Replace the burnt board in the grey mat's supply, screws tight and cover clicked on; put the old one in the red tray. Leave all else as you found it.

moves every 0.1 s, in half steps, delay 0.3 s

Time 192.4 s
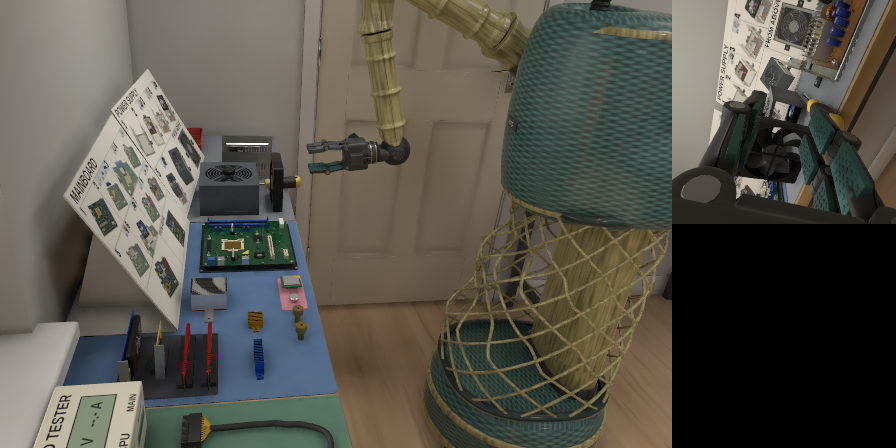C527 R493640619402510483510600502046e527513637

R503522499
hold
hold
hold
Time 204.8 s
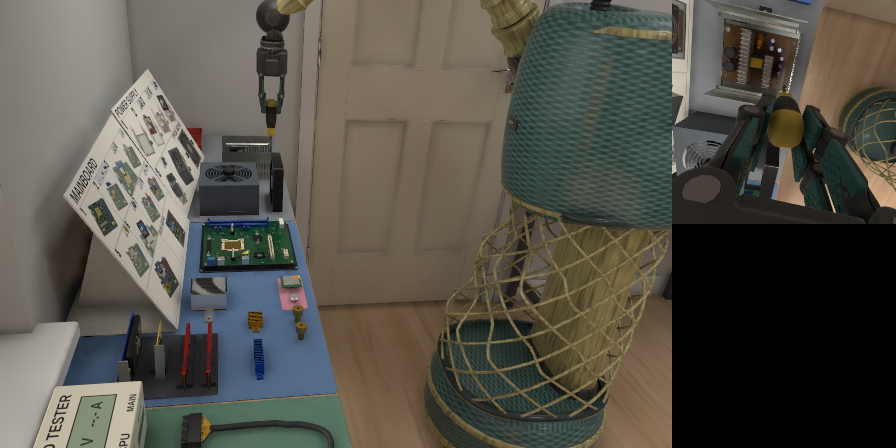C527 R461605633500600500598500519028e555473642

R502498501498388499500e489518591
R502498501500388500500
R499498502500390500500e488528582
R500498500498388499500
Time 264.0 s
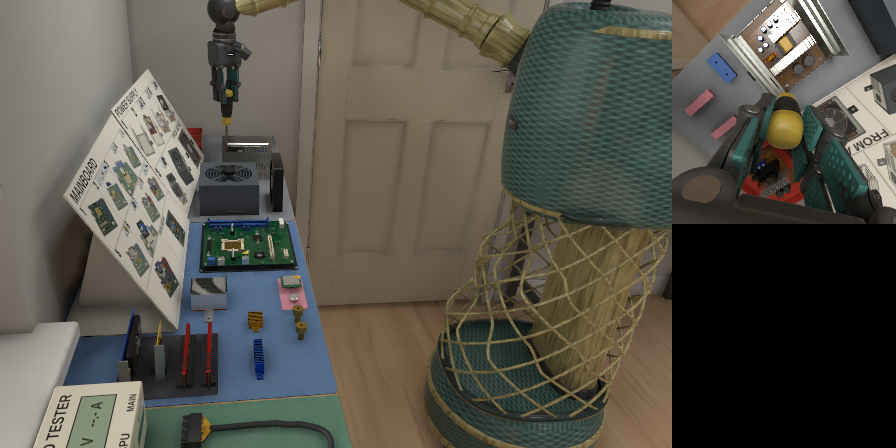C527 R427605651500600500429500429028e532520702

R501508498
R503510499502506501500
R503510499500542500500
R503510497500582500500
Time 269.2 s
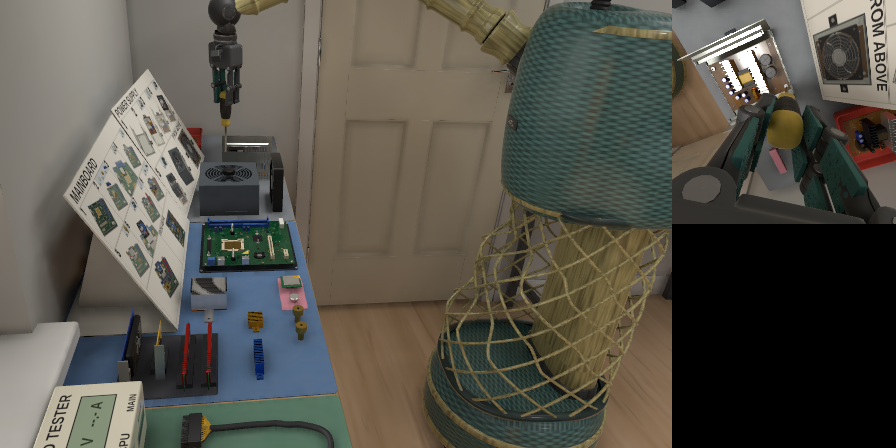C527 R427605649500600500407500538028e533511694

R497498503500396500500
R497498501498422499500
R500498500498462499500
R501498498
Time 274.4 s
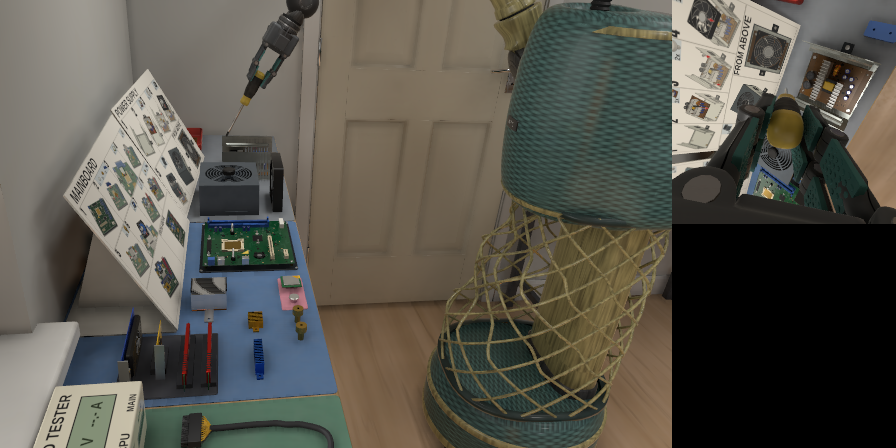C527 R453589638448584483583554515028e570462672

R554568453496502542500e443542412
R549578449496506542500e423568404
R541584452497508540500e407592399
R534588460497506538500e398614411
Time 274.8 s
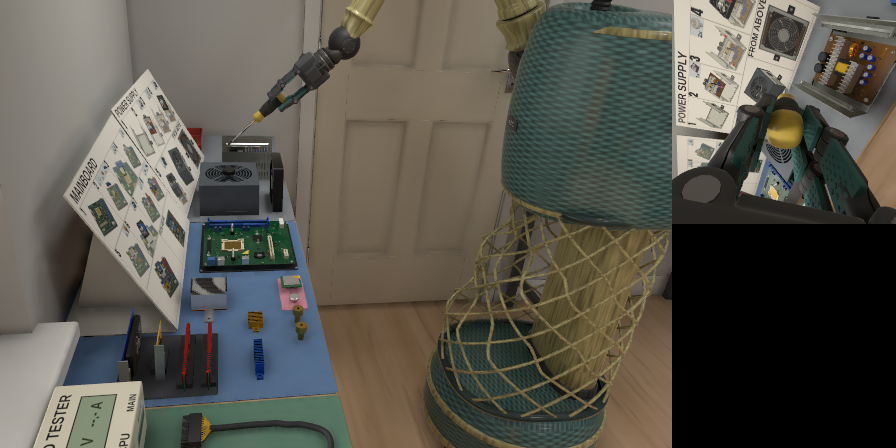C527 R468601628425563479562578511028e569461654

R527592470497504533500e396630432
R518598483496502531500e398644449
R510600491496502531500e405654463
R507602494497502529500e415660476
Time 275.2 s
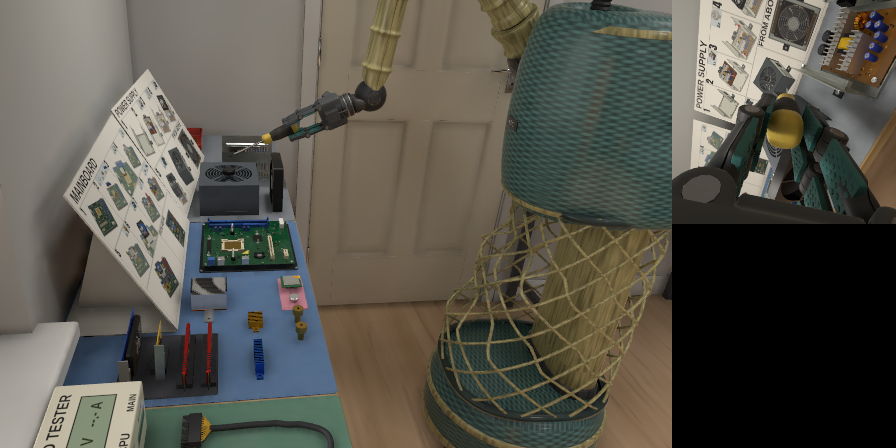C527 R478619618409538482537593506028e551479633

R506596496496500526500e430654480
R503580497495500522500e449630483
R503558497498500514500
R503530499500500506500
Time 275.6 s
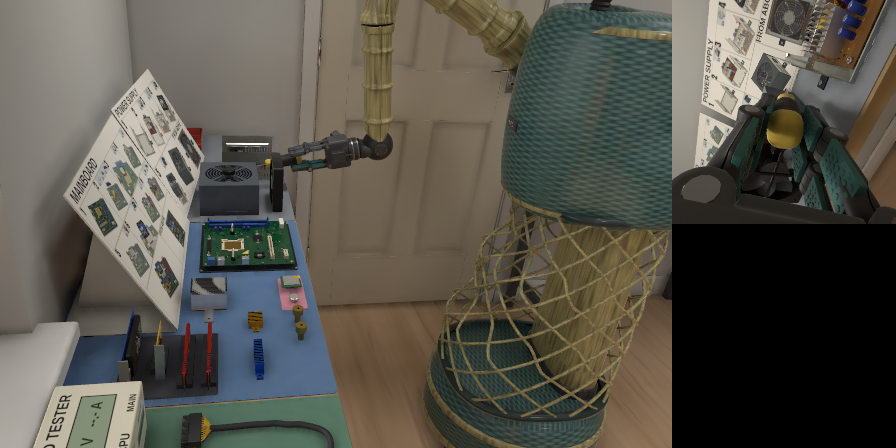C527 R481640616403516483516599503028e531511625

R500508500499500502500
hold
hold
hold
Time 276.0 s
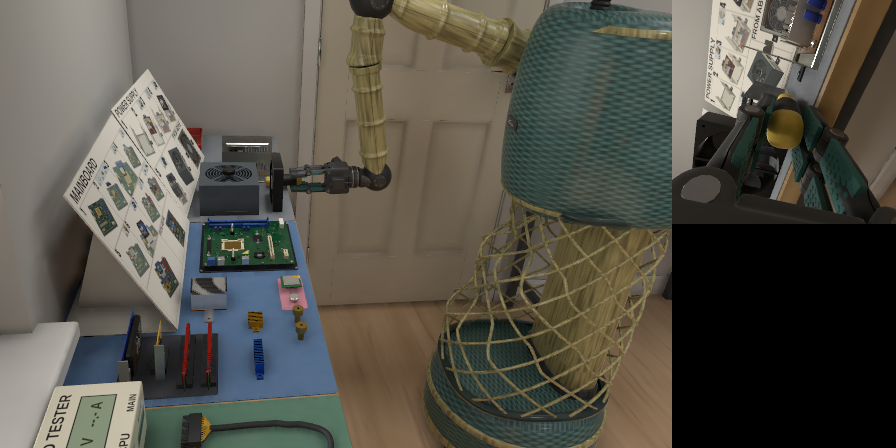C527 R481653615402505482505600501028e523531622

hold
R502502501
R502504501
R500506500
R500508500
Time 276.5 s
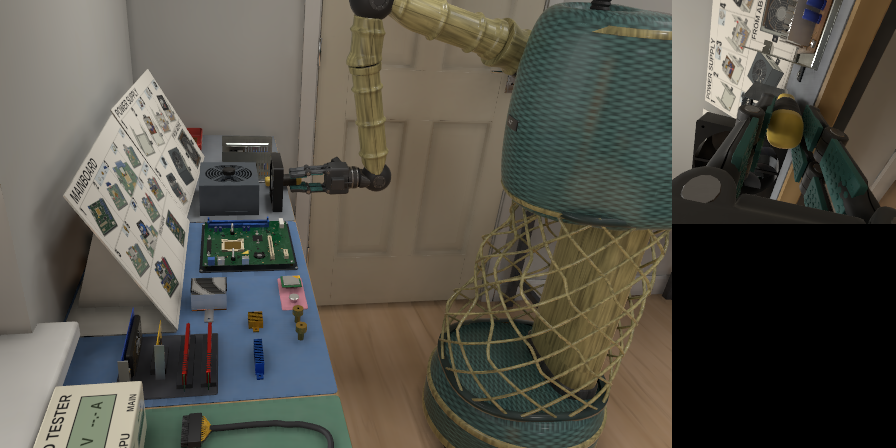C527 R481653615402505482505600500028e523531622

R501508498
R501506498
R500500500500500500500
R500498500
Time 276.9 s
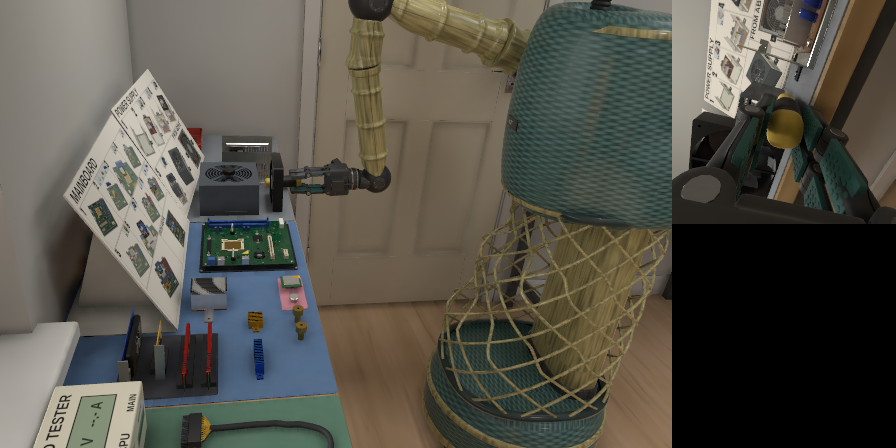C527 R481654616402504482504600500028e523532623

hold
hold
hold
hold
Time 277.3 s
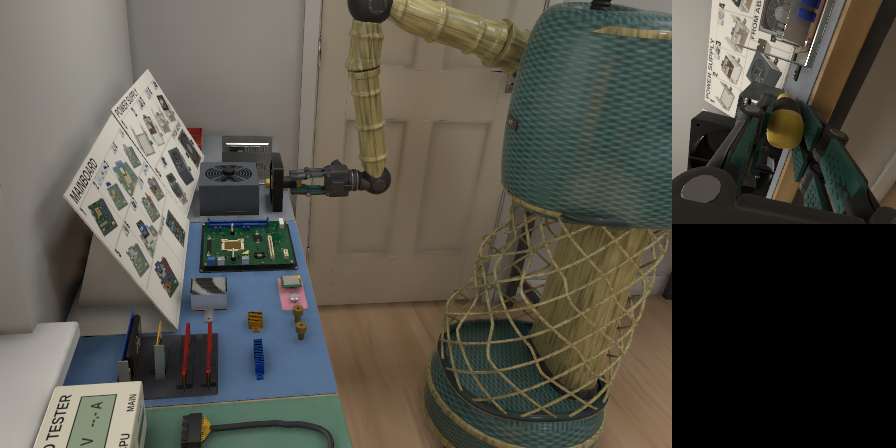C527 R481654616402504482504600500028e522533623

R500500500500500500516
hold
hold
hold
hold
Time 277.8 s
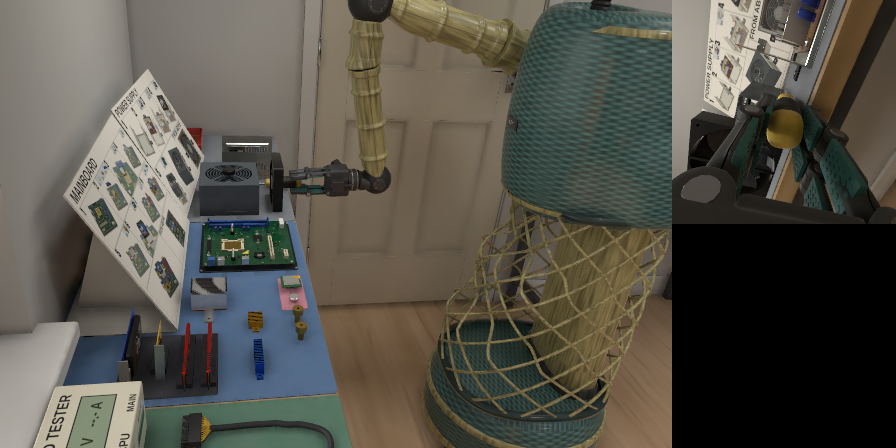C527 R481654616402504482504600500033e522533623

hold
R526498504
R553492509
R556466510501500498500
R545438507e519438495
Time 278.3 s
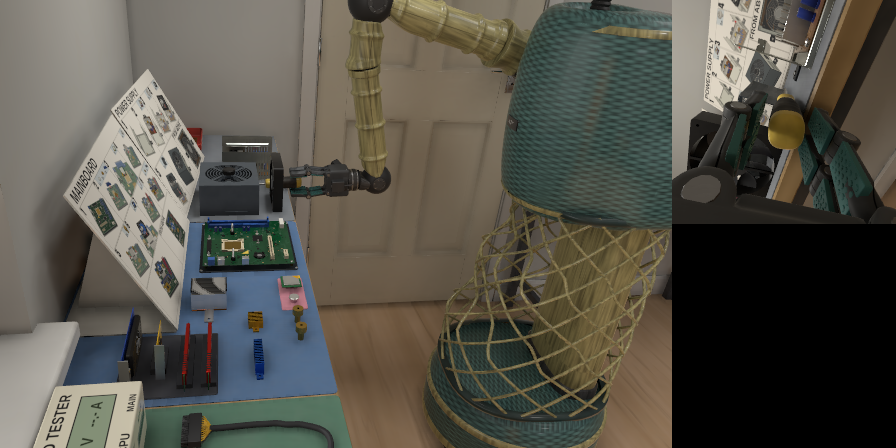C527 R482654616402504482504600500045e522533623

R524414504502500496500e534404501
R505404498501500492500
R488410487502500479500e554358559
R479424478505500467500e559354604
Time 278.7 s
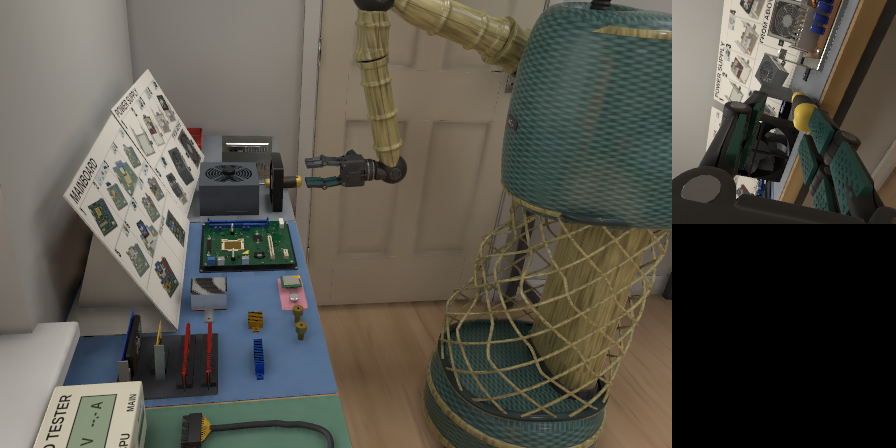C527 R493645618402506482506600501045e524527623

R475436470505496461500e571360607
R471446464505492457500e590370554
R470452462504490454500e599382523
R473456461504490454500e592402524
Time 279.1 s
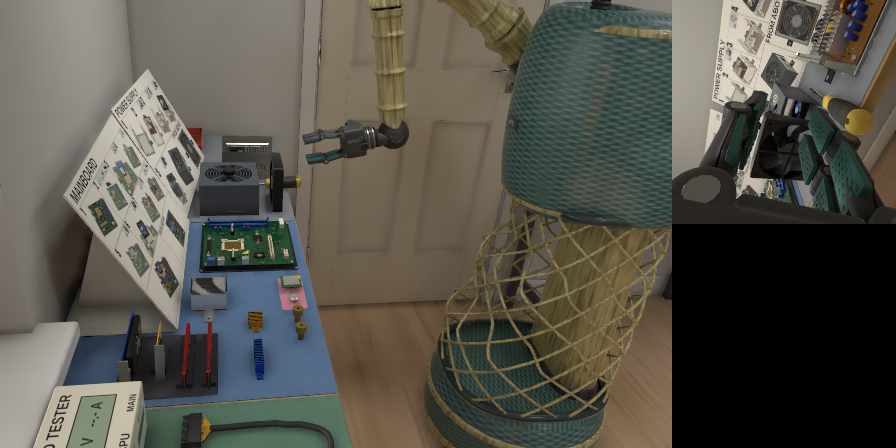C527 R490627614404524483523597504045e535498635

R472464467503492450500e579422519
R472474469504494448500e564442502
R472480463506494448500e550460484
R473488461507496447500e536478454
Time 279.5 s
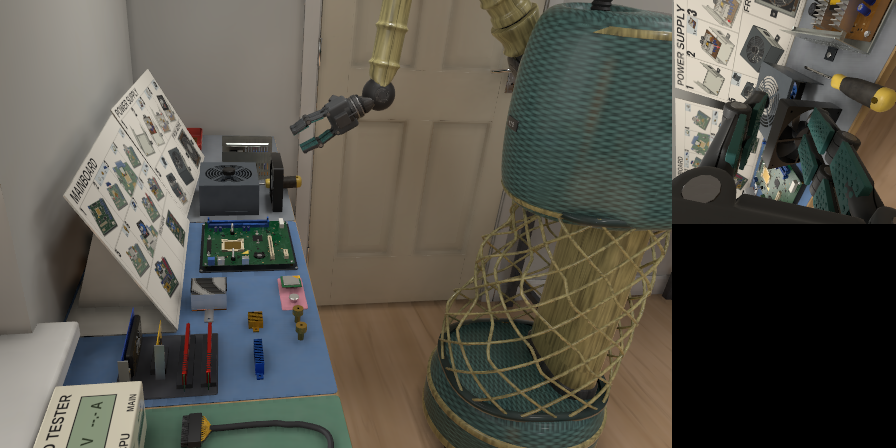C527 R484617606419554478554584509045e554474643

R473494465507500445500
R474498468511502446500
R475502466518502447500e494530398
R476506464522504446500e475548414
